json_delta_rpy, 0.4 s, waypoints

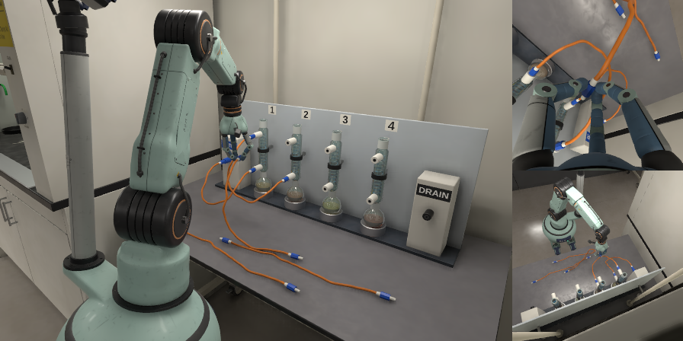R 437 208 267, 9 4 -100, -36 93 1, 7, tips 0 -24 145, 5 1 146, -5 1 146. Base. Camera -368 -545 629, 72 59 -35, 63 -77 -1

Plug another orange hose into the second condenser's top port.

{"arm": {"position": {"x": 74.4, "y": -60.1, "z": 23.3}, "rotation": {"roll": -0.1, "pitch": 0.0, "yaw": -17.2}, "grip": 0.32, "thumb": {"thumb_x": 0.0, "thumb_y": 33.4, "thumb_z": -20.5}, "index": {"index_x": -40.8, "index_y": -22.2, "index_z": -48.2}, "middle": {"middle_x": 40.6, "middle_y": -22.1, "middle_z": -48.2}}, "base": {"forward": 0.3, "left": 0.1, "turn_left": 0.0}}
